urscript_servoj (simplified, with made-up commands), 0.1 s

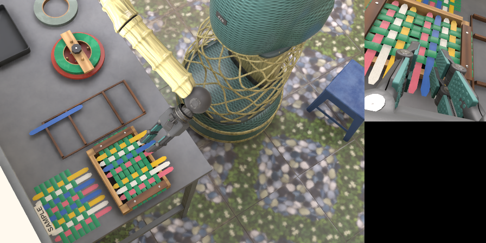R joints 108 2 75 106 56 89 113, 704 241 94, 76 -6 -65, -8 -100 0, 27. Torso joints 486. Base. Camera 1064 710 1684, -29 -27 -92, -79 61 7
servoj([1.8799, 0.0347, 1.3127, 1.8513, 0.9772, 1.5473, 1.9654])
rq_move(194)
set_torso([0.486])
set_base([0.000, 0.000, 0.0000])

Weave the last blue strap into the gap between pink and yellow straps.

servoj([1.8855, 0.1267, 1.2857, 1.9068, 0.9434, 1.5128, 1.9507])
set_base([0.000, 0.000, 0.0001])
